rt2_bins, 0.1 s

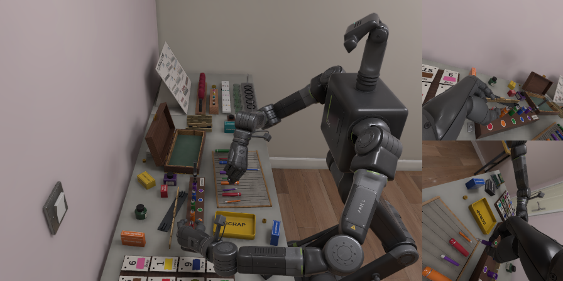R 423 48 114, 40 1 -92, -13 99 -4, 2, tips 15 35 124, 16 59 126, 7 45 62, -10 42 56, -22 42 51. L 557 259 107, 1 -93 -37, -100 -1 -2, 12, tips 15 -28 125, 15 -66 125, 6 -43 74, -10 -41 66, -21 -39 60. Base. Camera 493 1087 980, 0 -83 -56, -100 -2 2

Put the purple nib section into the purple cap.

0 142 126 131 131 104 125 255 128 129 128 128 126 127 128 128 128 128 129 128 128 128 128 128 128 128 128 128 128 225 128 128 128 128 128 128 128 128 128 128 128 128 128 128 128 128 128 128
